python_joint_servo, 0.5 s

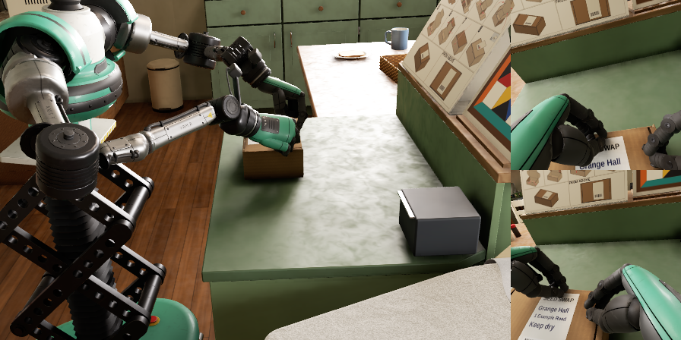R joints 59 61 -65 120 48 -37 85, 509 -70 87, 6 71 -70, 100 -7 1, 0, tips 15 43 125, 24 52 125, 6 51 124, -10 41 60, -21 40 54. L joints 69 33 -69 111 32 -81 95, 535 8 85, 12 -36 -93, -96 -29 -1, 0, tips 16 -44 123, 24 -53 125, 5 -48 121, -10 -41 60, -21 -40 55. Torso joints 246. Base. Camera 536 -1268 567, -7 91 -42, 100 5 -5
right.servo_j([1.022, 1.065, -1.140, 2.088, 0.841, -0.641, 1.491])
right.gripper.move(0.000)
right.move_thumb(0.015, 0.043, 0.125)
right.move_index(0.024, 0.052, 0.125)
right.move_middle(0.006, 0.051, 0.124)
right.move_ring(-0.010, 0.041, 0.060)
right.move_little(-0.021, 0.040, 0.054)
left.servo_j([1.206, 0.576, -1.211, 1.933, 0.562, -1.411, 1.658])
left.gripper.move(0.000)
left.move_thumb(0.016, -0.044, 0.123)
left.move_index(0.024, -0.053, 0.125)
left.move_middle(0.005, -0.048, 0.121)
left.move_ring(-0.010, -0.041, 0.060)
left.move_little(-0.021, -0.040, 0.055)
torso.move(0.246)
base.move(0.000, 0.000, 0.000)

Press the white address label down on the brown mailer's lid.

right.servo_j([1.017, 1.059, -1.146, 2.080, 0.840, -0.643, 1.489])
right.move_thumb(0.015, 0.046, 0.123)
right.move_index(0.024, 0.050, 0.125)
right.move_middle(0.006, 0.050, 0.125)
left.servo_j([1.184, 0.607, -1.242, 2.052, 0.530, -1.460, 1.731])
left.gripper.move(0.001)
left.move_thumb(0.015, -0.045, 0.123)
left.move_index(0.023, -0.051, 0.124)
left.move_middle(0.004, -0.053, 0.125)
left.move_ring(-0.010, -0.041, 0.059)
left.move_little(-0.021, -0.040, 0.054)
